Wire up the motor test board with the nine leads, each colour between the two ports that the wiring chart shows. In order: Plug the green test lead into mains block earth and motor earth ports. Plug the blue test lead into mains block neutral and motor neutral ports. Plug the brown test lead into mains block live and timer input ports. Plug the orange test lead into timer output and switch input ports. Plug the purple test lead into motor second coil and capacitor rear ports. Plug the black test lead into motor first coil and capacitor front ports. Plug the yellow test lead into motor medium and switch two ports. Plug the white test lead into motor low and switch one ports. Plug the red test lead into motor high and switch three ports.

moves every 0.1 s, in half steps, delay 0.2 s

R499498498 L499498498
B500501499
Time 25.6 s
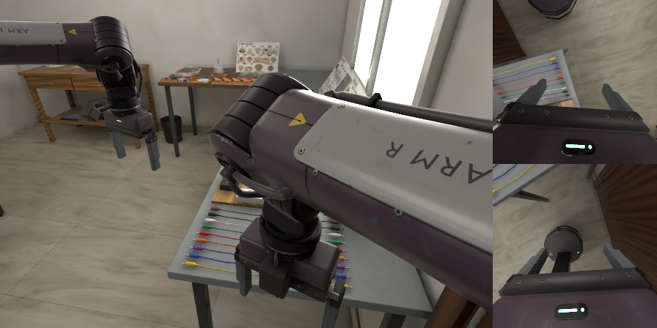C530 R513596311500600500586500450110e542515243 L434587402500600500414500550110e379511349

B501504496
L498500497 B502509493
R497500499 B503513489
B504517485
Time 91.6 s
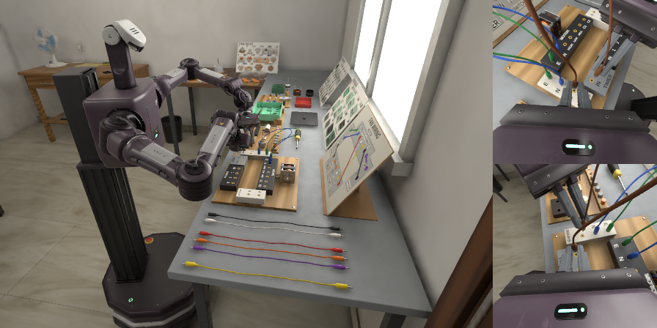C530 R495645528522571567595500469010e464606409 L504645539518570431403500475010e426579625

R498512498 L498512498
R498510498 L496510498
R498510500 L498510498
R498510500 L498510498
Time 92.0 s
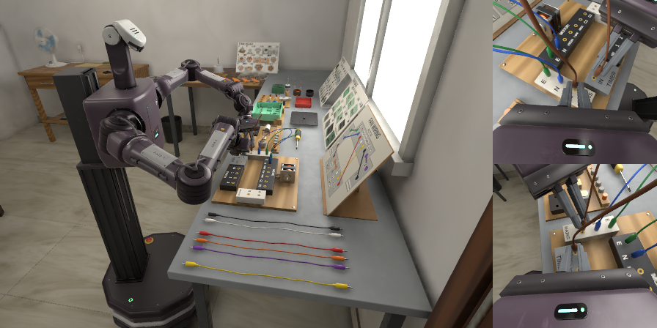C530 R494649528522571567595500469010e463608409 L504648539518570431403500475010e427580625

R498510500 L500512500
hold
hold
R500506500
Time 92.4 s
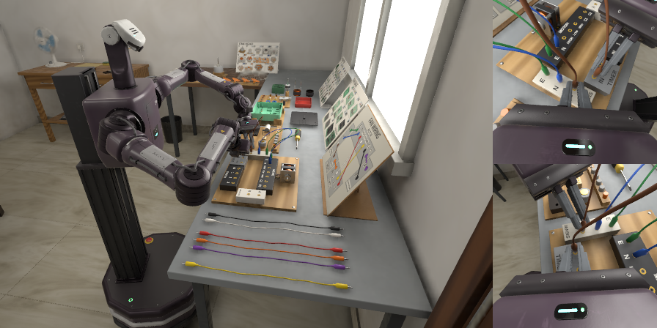C530 R494650528523570567595499469010e463609409 L504650539518570431403500475010e427581625

hold
R500504500500502500500 L500504500
R500508500 L500508500
R500514500 L500514500
R500520500 L500518500
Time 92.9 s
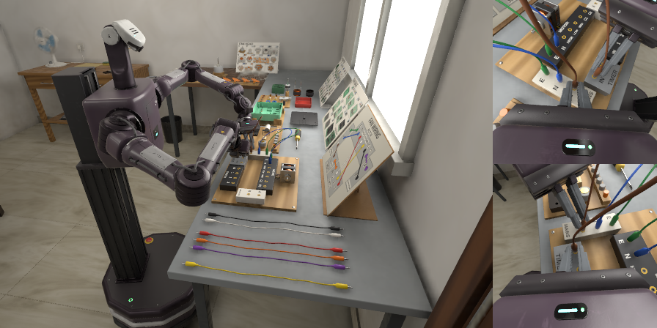C530 R494650528523570567595500468010e463610409 L504650539518570431403500475010e427581625

R500520500 L500524500
R500522500 L500526500
R500524500 L500522500
L500524500504498502500
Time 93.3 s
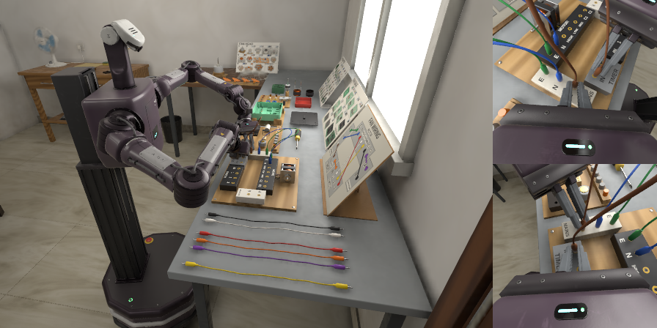C530 R494652528523570568595499468010e462611408 L504652539518569430403501475010e427582625

hold
hold
R500506500 L500510500
R500496500 L500496500
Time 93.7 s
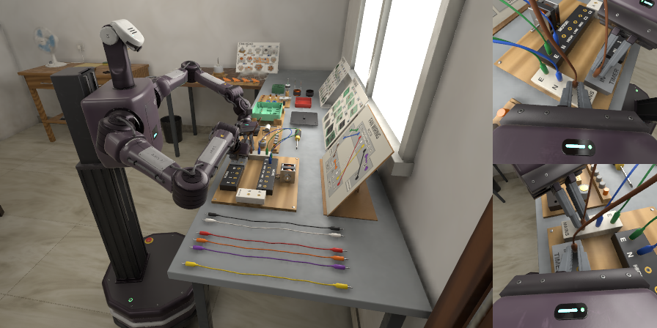C530 R494653528524569568595499468010e462611408 L504652539519569430403501475010e427582625

L500494500
hold
hold
hold
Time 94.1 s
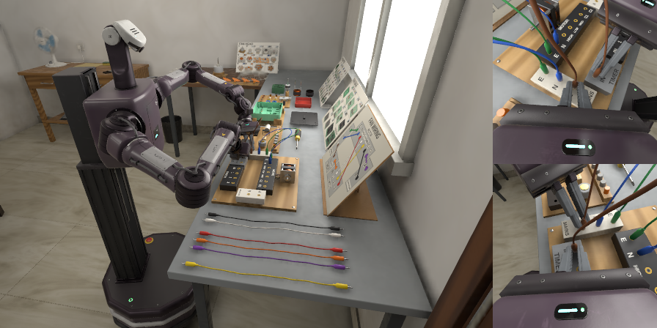C530 R494653528522571567595500468010e463611409 L504652539518571431403500475010e427582625

hold
hold
R500498500 L500498500
R500502500500500498510 L500500500500500498510
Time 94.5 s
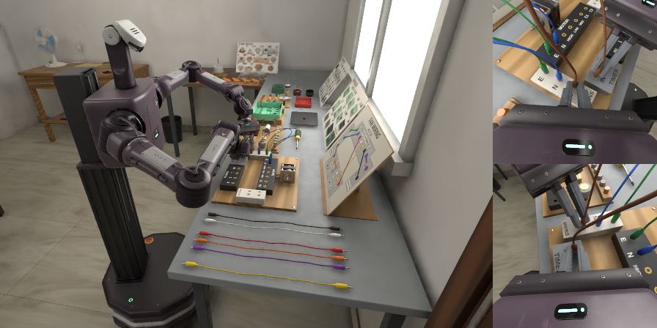C530 R494653528522571567595500468010e463611409 L504652539518571432403500475010e427581625

R500502500500500498507 L500502500500500498507
hold
hold
hold
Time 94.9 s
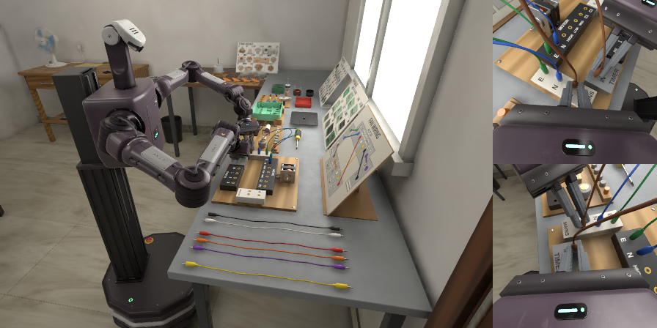C530 R494653528523571567595499468011e463611409 L504652539518570432403501475017e427582625

R498502500
R494496496 L496496500
R491482482 L494488508
R485464465 L491478516
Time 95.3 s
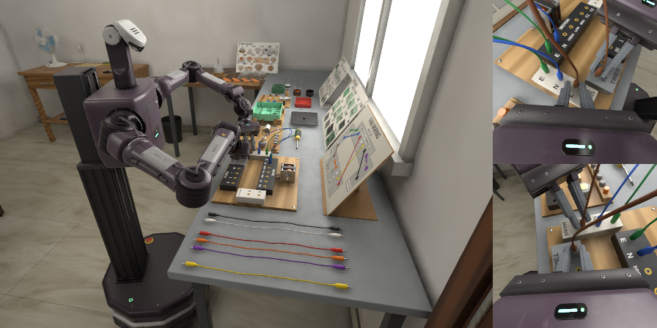C530 R495653528523571567595499468017e463611409 L504652539518571432403501475017e427582625

R480440447 L491460526
R477416437e474452451 L489442532e474482509
R477400439e476444455 L489420532e472476509
R478392447500498500500e479444465 L491402528500500504500
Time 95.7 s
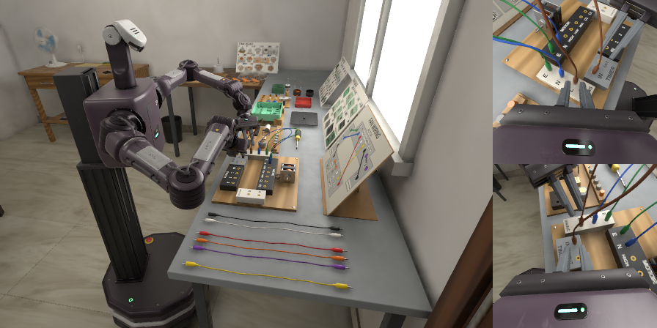C530 R491638516523571567595499468017e458604400 L502641546519570432403501475017e421579627

R485392465494492490500 L493388518499496514500
R495398484489484476500 L498382508499492526500
R496406494485476467500 L500384502500488536500
R498416498482472463500e511434517 L498394498502486542500
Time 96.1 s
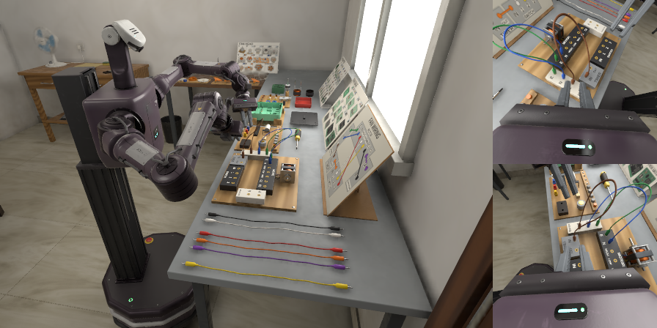C530 R488615509527571565596485476017e456592396 L501617550512572432405488470017e419573627

R498438500482476463500e505438512 L498420496502486538500
R496460500485480469500e502458510 L498448496503488530500
R496482500491488484500 L496476496503494518500
R498494498
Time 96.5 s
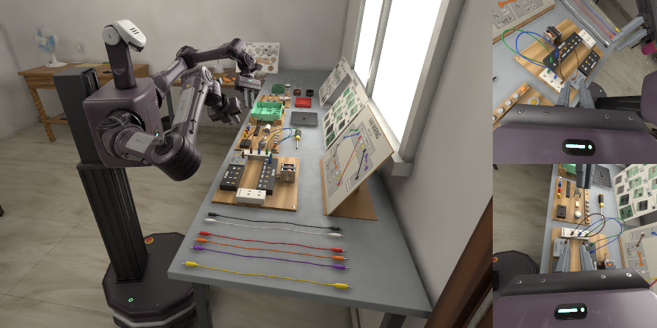C530 R488603509533571562592461496017e458580398 L501602549500574433415465461017e427562620

L498500498
hold
B500499499
B503494492
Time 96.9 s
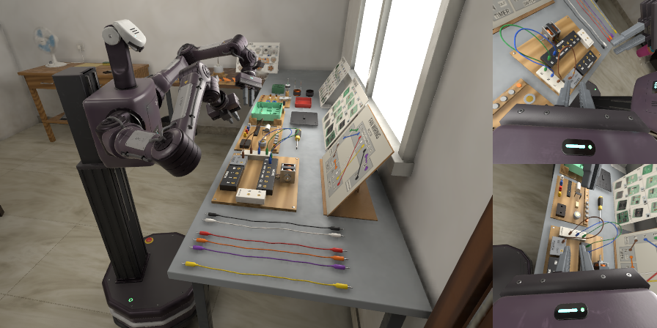C530 R488603509533571562592460497017e458579398 L501602549499575434415464461017e428561619

B507485479
B511475463
B515465450
B518457440
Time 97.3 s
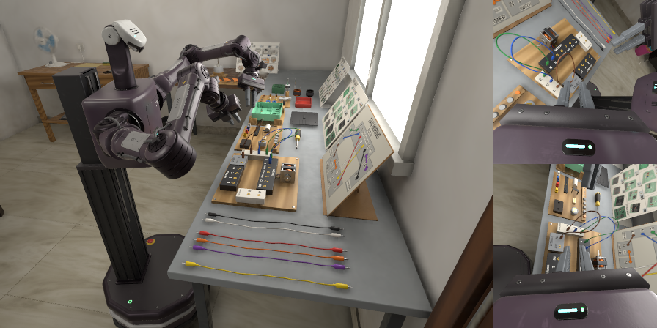C530 R491603498537572559591460491017e454579388 L506602537495574433413464466017e438561610

B519452433
B519451430
B519452432
B518455437
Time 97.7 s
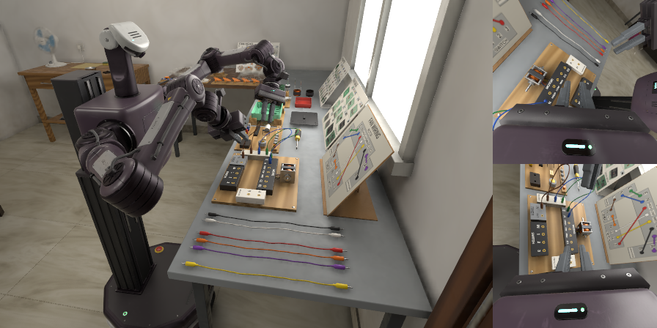C530 R498603454548571551588460473017e439579355 L520602489482575436408464484017e467561576

B516461444
B513469455
B509479469
R499498509 B505489484
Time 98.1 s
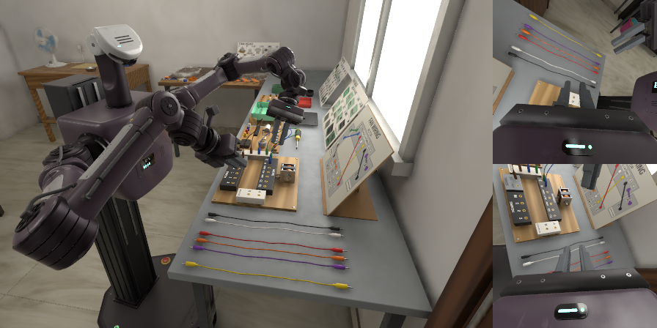C530 R495603417556571542582460458017e421579330 L524602447471575441407464500017e486561543

hold
hold
hold
hold
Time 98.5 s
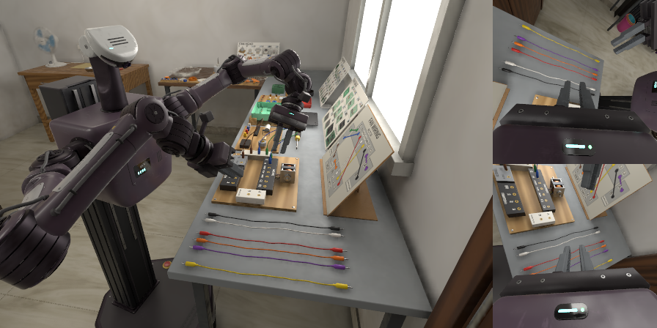C530 R494603412557571540580460456017e418579326 L524602442469575441407464503017e489561537

hold
hold
hold
hold
